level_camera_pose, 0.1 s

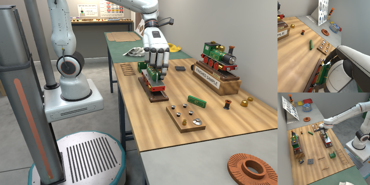R 96 313 779, -1 100 0, 22 0 -97, 61, tips 21 10 177, 21 123 178, 9 62 103, -14 56 88, -31 56 81. Base. Camera 1260, 0 48 88, 100 -1 0
R524578445499600500522500403061t500500500i500500500m500500500r500500500l500500500 B500500500

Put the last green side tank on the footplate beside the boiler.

R524573445499600500523500403061m500500501r500500503l501500503
